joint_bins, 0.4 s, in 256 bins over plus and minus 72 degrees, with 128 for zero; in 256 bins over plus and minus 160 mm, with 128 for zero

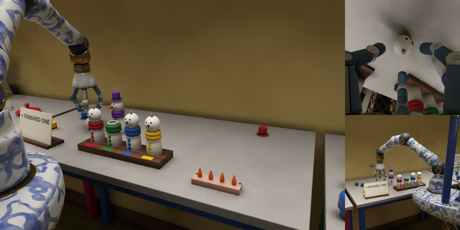R joints -14 49 -19 74 16 59 96, 626 22 90, 0 -1 -100, -24 -97 1, 62, tips 0 -39 146, 34 20 147, -34 19 147. Torso joints 473. Base. Camera -375 -398 392, 95 8 -31, 7 -100 -4

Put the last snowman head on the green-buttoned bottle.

129 126 128 134 133 122 133 111 128 128 128 128 128 128 128 128 128 128 128 128 128
